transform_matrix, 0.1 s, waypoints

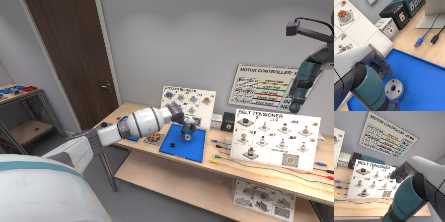R 693 0 483, 0 0 -100, 100 0 0, 119, tips 21 -13 152, 30 130 154, 6 130 155. L 756 402 55, 0 0 -100, -100 5 0, 64, tips 21 -16 153, 34 -100 155, 9 -100 155. Camera 155 60 663, 64 56 -53, 66 -75 0
right matrix: -0.001 1.000 0.000 0.693 1.000 0.001 0.001 0.000 0.001 0.000 -1.000 0.483; gripper: 0.119; thumb: 0.021 -0.013 0.152; index: 0.030 0.130 0.154; middle: 0.006 0.130 0.155
left matrix: -0.055 -0.998 0.005 0.756 -0.998 0.055 0.000 0.402 0.000 -0.005 -1.000 0.055; gripper: 0.064; thumb: 0.021 -0.016 0.153; index: 0.034 -0.100 0.155; middle: 0.009 -0.100 0.155

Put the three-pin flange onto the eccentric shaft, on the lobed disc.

right matrix: 0.000 1.000 0.000 0.693 1.000 0.000 0.000 -0.001 0.000 0.000 -1.000 0.482
left matrix: -0.055 -0.998 0.007 0.757 -0.998 0.055 0.000 0.403 0.000 -0.007 -1.000 0.054; middle: 0.009 -0.101 0.155
